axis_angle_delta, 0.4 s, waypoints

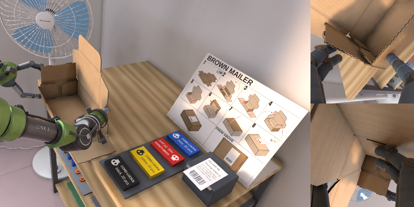R 559 -27 816, 38 78 -50, -90 19 -40, 45, tips 0 -32 145, 12 30 147, -12 30 147. L 461 186 868, 89 -28 -37, -46 -47 -75, 83, tips 0 54 145, 12 -50 147, -12 -44 147. Base. Camera 146 -711 1433, 61 57 -56, 74 -65 15

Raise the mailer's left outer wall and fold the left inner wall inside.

right position: -0.3 0.0 -0.8; rotation: -0.63 -0.77 0.05 1.3; gripper: 4.9; thumb: 0.0 0.3 0.0; index: 0.0 1.4 0.3; middle: 0.0 0.0 0.0
left position: 0.4 -0.4 0.3; rotation: 0.68 -0.72 -0.14 7.1; gripper: 6.7; thumb: 0.0 -1.1 0.1; index: 0.0 0.8 0.0; middle: 0.0 0.6 0.0
